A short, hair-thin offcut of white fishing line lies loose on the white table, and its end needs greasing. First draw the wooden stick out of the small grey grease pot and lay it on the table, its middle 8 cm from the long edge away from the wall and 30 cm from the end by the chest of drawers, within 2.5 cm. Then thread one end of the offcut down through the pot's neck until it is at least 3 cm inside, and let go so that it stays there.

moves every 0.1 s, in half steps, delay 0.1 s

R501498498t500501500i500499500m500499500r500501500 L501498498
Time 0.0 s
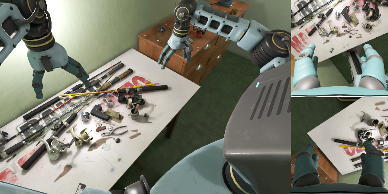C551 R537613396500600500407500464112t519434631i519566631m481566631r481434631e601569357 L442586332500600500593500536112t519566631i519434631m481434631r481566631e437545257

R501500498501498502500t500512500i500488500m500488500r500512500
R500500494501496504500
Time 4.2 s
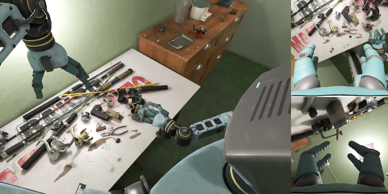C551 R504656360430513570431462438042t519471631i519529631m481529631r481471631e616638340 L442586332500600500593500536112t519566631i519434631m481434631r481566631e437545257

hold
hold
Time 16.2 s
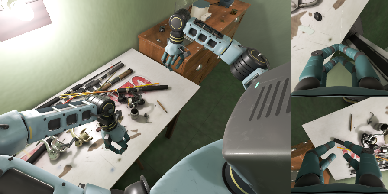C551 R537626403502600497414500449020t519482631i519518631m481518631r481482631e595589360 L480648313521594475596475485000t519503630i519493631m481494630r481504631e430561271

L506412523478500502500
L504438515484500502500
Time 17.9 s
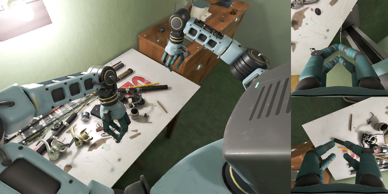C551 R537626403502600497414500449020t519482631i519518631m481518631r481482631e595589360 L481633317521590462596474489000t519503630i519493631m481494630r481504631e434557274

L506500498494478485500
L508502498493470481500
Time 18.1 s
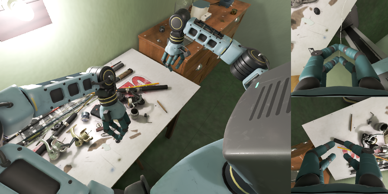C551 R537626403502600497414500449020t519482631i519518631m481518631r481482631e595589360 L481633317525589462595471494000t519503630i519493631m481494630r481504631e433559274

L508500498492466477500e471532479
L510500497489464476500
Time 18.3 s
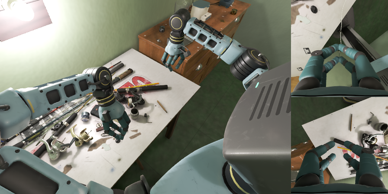C551 R537626404502600497414500449020t519482631i519518631m481518631r481482631e595589360 L482633317533587463594465503000t519503630i519493631m481494630r481504631e430561272

L512500499489464476500
L515498500487462476500
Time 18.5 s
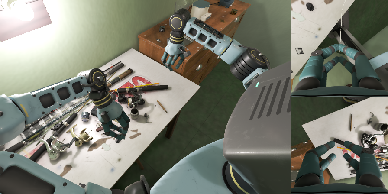C551 R536626403502600497414500449020t519482631i519518631m481518631r481482631e595588361 L483633316544582464590459514000t519503630i519493631m481494630r481504631e428564270

L516498504487462476500
L516496506486460477500
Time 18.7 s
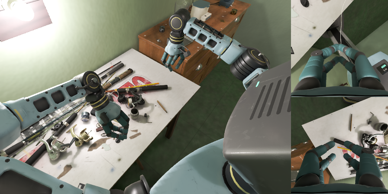C551 R536626403502600497414500449020t519482631i519518631m481518631r481482631e595588361 L484633317553578467584453526000t519503630i519493631m481494630r481504631e426566268

L517496508486462477500
L517494508484462478500
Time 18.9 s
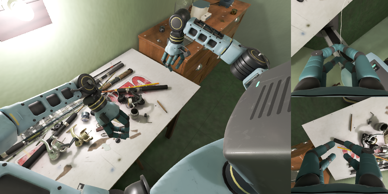C551 R537626403502600497414500449020t519482631i519518631m481518631r481482631e595588361 L486632318562572470577449538000t519503630i519493631m481494630r481504631e425568266

L515492510484462478500
L516490514484462478500e495508489
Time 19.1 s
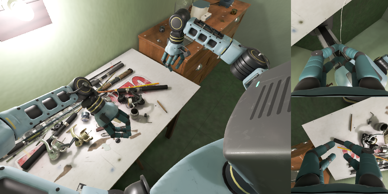C551 R536626403502600497414500449020t519482631i519518631m481518631r481482631e595588360 L487632319570566474569446549000t519503630i519493631m481494630r481504631e424570264

L516490514482464478500
L515488517482464480500
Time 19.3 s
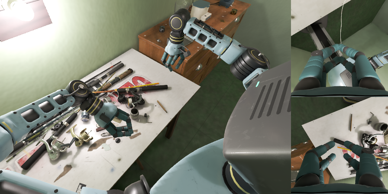C551 R536626403502600497414500449020t519482631i519518631m481518631r481482631e595588360 L489631320577560479559444559000t519503630i519493631m481494630r481504631e424570263

L513488519480462480500
L514486521480462480500
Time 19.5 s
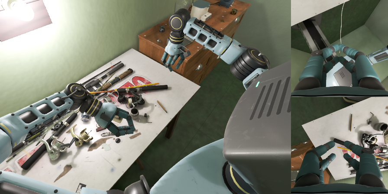C551 R537626403502600497414500449020t519482631i519518631m481518631r481482631e595588360 L490630322583554485549445568000t519503630i519493631m481494630r481504631e423571262

L512486522480464479500
L511486524480464479500
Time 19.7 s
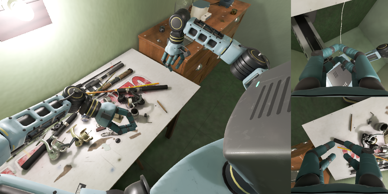C551 R536626403502600497414500449020t519482631i519518631m481518631r481482631e595588360 L491628324587548491537447576000t519503630i519493631m481494630r481504631e422573261

L509486527478464479500
L508486529476464480500e499502496
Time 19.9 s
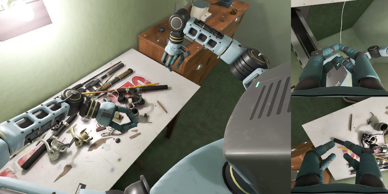C551 R536626403502600497414500449020t519482631i519518631m481518631r481482631e595588360 L492627326591542498525450583000t519503630i519493631m481494630r481504631e422574260

L506484529476464480500e502494499
L504484530476464480500e501496498
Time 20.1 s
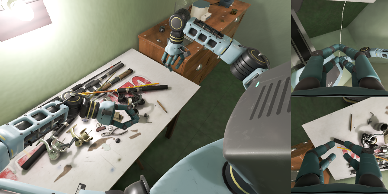C551 R536626403502600497414500449020t519482631i519518631m481518631r481482631e595588360 L493626329593537505513455588000t519503630i519493631m481494630r481504631e422574259

L503486532476466480500e497506497
L503486532476466482500
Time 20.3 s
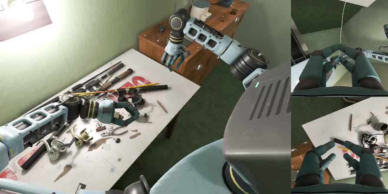C551 R536626403502600497414500449020t519482631i519518631m481518631r481482631e595588360 L493624332594532512501461592000t519503630i519493631m481494630r481504631e422574259

L501486533476466480500
L499486534476466480500
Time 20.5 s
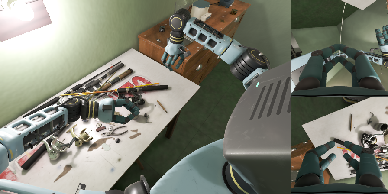C551 R536626403502600497414500449020t519482631i519518631m481518631r481482631e595588360 L493623335594527519490468594000t519503630i519493631m481494630r481504631e421575258

L495488536474466480500
L493488537474466480500
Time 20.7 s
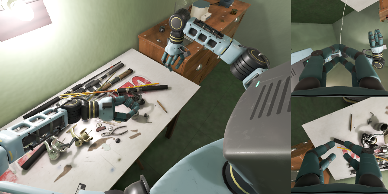C551 R536626403502600497414500449020t519482631i519518631m481518631r481482631e595588360 L493622339593523527478477595000t519503630i519493631m481494630r481504631e421576258

L491490538473468478500
L489490536473468478500
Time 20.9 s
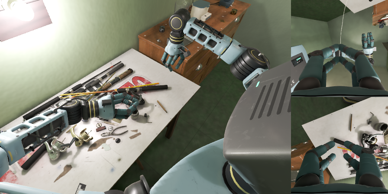C551 R536626403502600497414500449020t519482631i519518631m481518631r481482631e595588360 L492621342592520534468486594000t519503630i519493631m481494630r481504631e421576257

L489492534472468481500
L487492535472468481500
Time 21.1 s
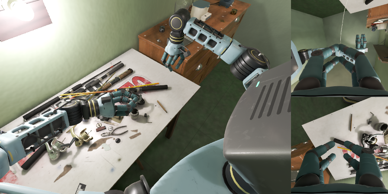C551 R536626403502600497414500449020t519482631i519518631m481518631r481482631e595588360 L491620346589517541459496591000t519503630i519493631m481494630r481504631e421577257

L485492535471470479500
L483494536471470479500e502496508
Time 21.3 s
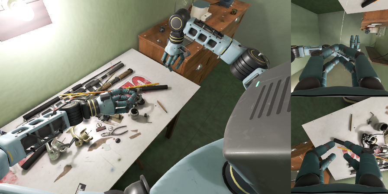C551 R536626403502600497414500449020t519482631i519518631m481518631r481482631e595588360 L489620349586516548450506587000t519503630i519493631m481494630r481504631e421577257

L481496536471470479500e502494508
L481498536471470479500e503494510
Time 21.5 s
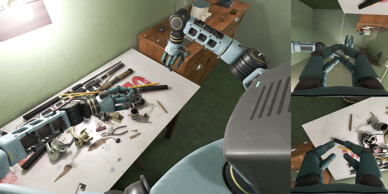C551 R536626403502600497414500449020t519482631i519518631m481518631r481482631e595588360 L488619353583515554444517581000t519503630i519493631m481494630r481504631e421577258

L479502537471470479500e503496510
L476506535471470479500e500504508
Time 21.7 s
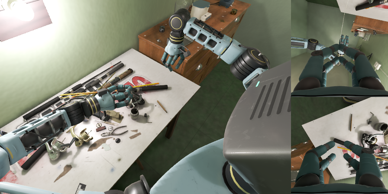C551 R536626403502600497414500449020t519482631i519518631m481518631r481482631e595588360 L486619356579515560438528574000t519503630i519493631m481494630r481504631e421576258

L474510534471470479500e500506506
L473514532471470477500e501506510
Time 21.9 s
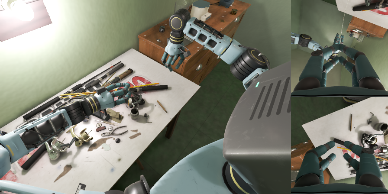C551 R536626403502600497414500449020t519482631i519518631m481518631r481482631e595588360 L483620360574515566434538565000t519503630i519493631m481494630r481504631e421577259

L475516530471472479500e501500512
L476514527474474480500e505494517
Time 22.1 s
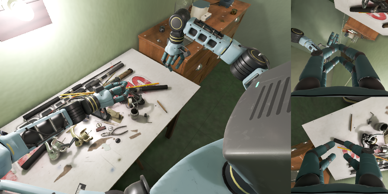C551 R536626403502600497414500449020t519482631i519518631m481518631r481482631e595588360 L481621363569516570432548555000t519503630i519493631m481494630r481504631e421577260

L480512524477478483500e504494515
L484510517482484486500
